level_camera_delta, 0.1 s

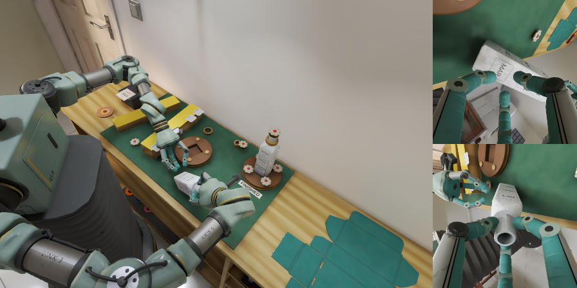R -24 703 417, -39 71 59, 8 67 -74, 23, tips 0 -19 146, 17 11 146, -17 11 146. L -117 778 566, 42 67 -61, 90 -39 19, 31, tips 0 23 147, 20 -12 147, -20 -12 147. Base. Camera 898, 3 75 66, 100 -4 0

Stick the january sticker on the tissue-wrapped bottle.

R500500501500500500485t502515493i481488489m522488486 L497493527507483530499t500500500i499500500m500500500 B500500500
